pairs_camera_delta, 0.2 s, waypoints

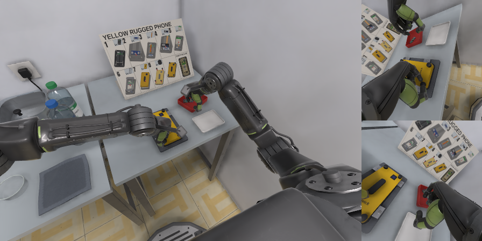R 47 -64 663, 0 66 75, -48 -66 57, 24, tips 17 19 106, 16 74 108, 6 43 74, -10 40 66, -22 39 59. L -61 76 603, -2 72 70, -27 67 -69, 5, tips 17 -31 108, 18 -59 109, 7 -45 62, -10 -43 56, -22 -42 50. Base. Head -23 49. Camera 538, 0 -65 -76

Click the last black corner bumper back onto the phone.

R: position x=+0 y=+0 z=+0 grip=+1 thumb thumb_x=+0 thumb_y=+0 thumb_z=+0 index index_x=+0 index_y=+0 index_z=+0 middle middle_x=-1 middle_y=+0 middle_z=+0 ring ring_x=+0 ring_y=+0 ring_z=+0 little little_x=+0 little_y=+0 little_z=+0 | L: position x=+0 y=+0 z=+0 rotation rx=-0.1 ry=-0.1 rz=+0.1 grip=+9 thumb thumb_x=+0 thumb_y=+5 thumb_z=+0 index index_x=-1 index_y=-9 index_z=-1 middle middle_x=+0 middle_y=+1 middle_z=+6 ring ring_x=+0 ring_y=+1 ring_z=+4 little little_x=+1 little_y=+2 little_z=+3 | base forward=+0 left=+0 turn_left=+0.0
